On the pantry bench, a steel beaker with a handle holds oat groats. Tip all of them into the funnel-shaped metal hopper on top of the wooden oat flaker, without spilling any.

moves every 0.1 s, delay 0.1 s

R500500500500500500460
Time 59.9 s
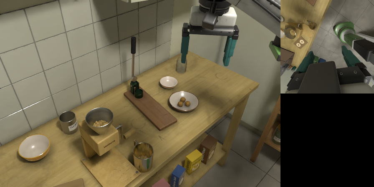C539 R540583381500600500599500485094e600562337

R497507500500497500460
R491519500500493500460
R485532501500490500460
R481542502501487500460e490520496
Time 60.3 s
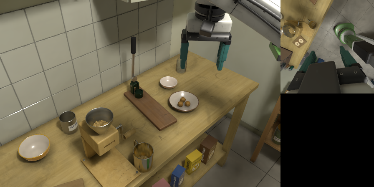C539 R538588381500600500600500492077e598564337

R479548504501486500460e489521497
R479549505500486500500e488523499
R480549507500487500500e487524501
R481549507501487501500e487525501
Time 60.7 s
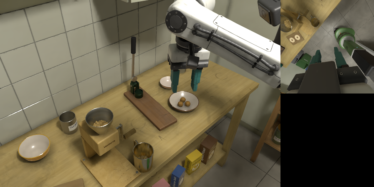C539 R529609383500600501599500512041e593573336

R481548508501488501500e487524503
R481548509501488500500e487524505
R481548509500488500500
R481549509500489501500
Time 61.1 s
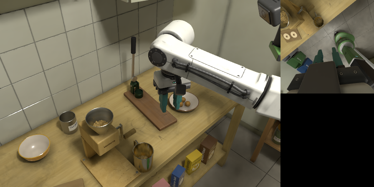C539 R521630386500600502595499530033e588584338

R481549509500489501500
R482549509501488501500e488524510
R483548510501488501500
R483548510500488501500
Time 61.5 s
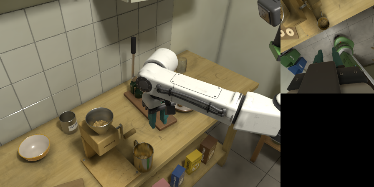C539 R513652390499600502589500546033e582596342

R482549510500489500500
R483549510501488500500
R483549510501487501500e489526519
R483549510500487501500e490525522
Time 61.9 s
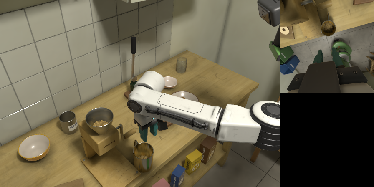C539 R505673395499600503579499561033e576608349

R483549509500487501500e492526523
R484550509500486501500e492528526
R485545507500486501500e493526526
R488536506500488501500e495521523
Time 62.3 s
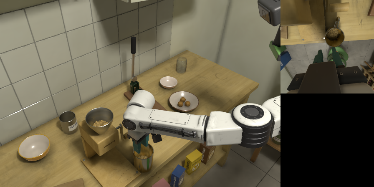C539 R498694399498600502565500576033e572619360

R492522503500492501500
R497509501
hold
R500499500
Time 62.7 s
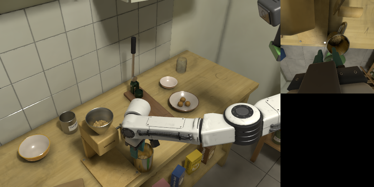C539 R495703400497600502557500582033e571626367

hold
R500508500
R500520500
R500529501
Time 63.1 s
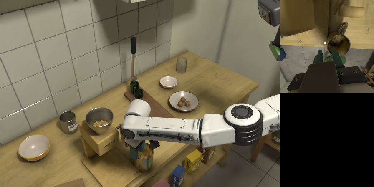C539 R495705400497600502557500582033e571626367

R500532501500500500485
R500527500
R500519499
R500511500
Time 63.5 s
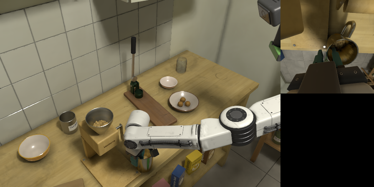C539 R495717400497600502557500582028e571634373

hold
hold
R500499500500500500482
hold
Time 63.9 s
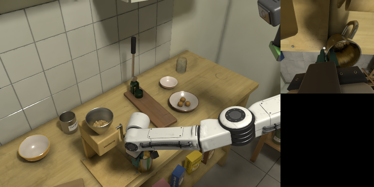C539 R495719400497600502557500582013e572636374

hold
R500500499
hold
hold
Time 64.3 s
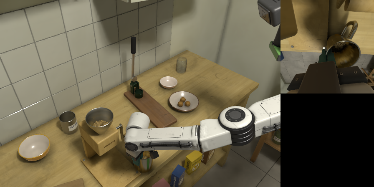C539 R495719401497600503558499582008e572636374

hold
R500494498
R501487496
R503473494501500499500
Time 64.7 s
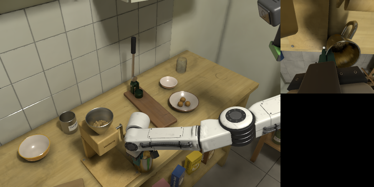C539 R496718400498600502558499582008e572635373

R504462492e502477474
R506453491500502500500e503470470
R508449490499503501500e505469469
R507446490496503503500e506468472
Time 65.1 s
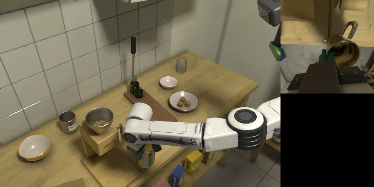C539 R498702397498600502559500581008e572627363

R505446490493504506500e506463476
R502447491490505508500e505459482
R499447490489505509500e503459489
R496449492488505510500e504461494
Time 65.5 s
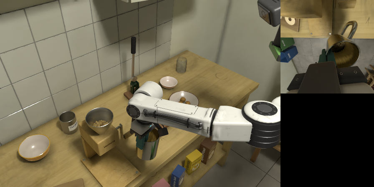C539 R499680392487599491563516576008e575611353

R493451493488505511500e503464498
R494462495490504509500e503473500
R493468497493503507500e502477502
R496483498496502504500
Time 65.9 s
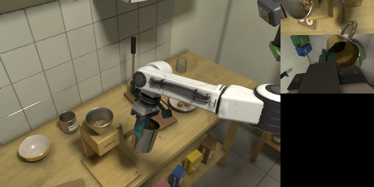C539 R497661390472593476564536568008e576596351

hold
R500499500
hold
hold
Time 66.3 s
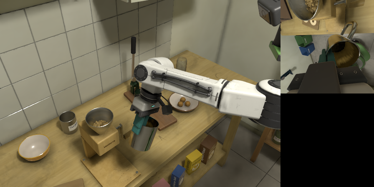C539 R496658389469592475564540566008e577593351

hold
R497488499497501503500
R492476499494503507500
R488466500491504510500
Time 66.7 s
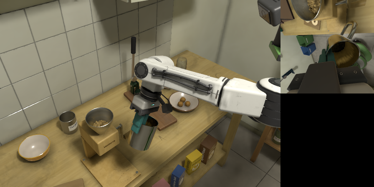C539 R495655389466590472563544564008e577592352

R485462500489505512500e502474510
R482461501488505513500e502474512
R480462501488505513500e501478513
R477464503489505514500e500482514
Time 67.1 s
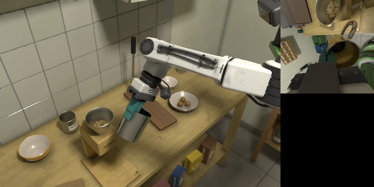C539 R488639389449577462558564551008e577582355

R475467504489505514500e498488515
R473471505489505514500e495498513
R470473506489505514500e493504513
R468479507490505515500e492505516
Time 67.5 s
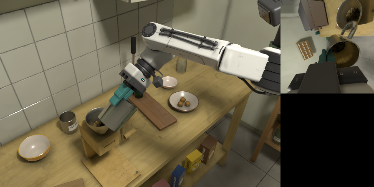C539 R476626391432557455546582535008e577577361

R468484508490504515500e492505520
R468491509490504515500e490509523
R469496510490504516500
R471505510491503516500
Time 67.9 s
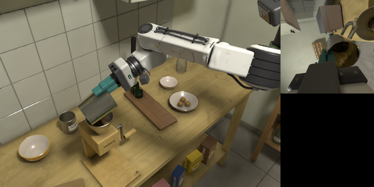C539 R462620395418533453527594520008e573580370

R473513511491502515500
R478522511491501515500
R484527511491501515500
R492525510491501514500
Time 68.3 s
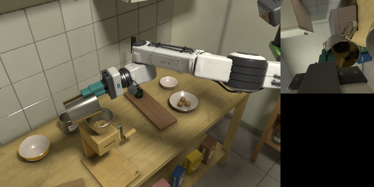C539 R451626400412508452505600506008e568591381

R500518508492500513500
R506508506493500512500
R508501505494500511500
R508498504494500510500
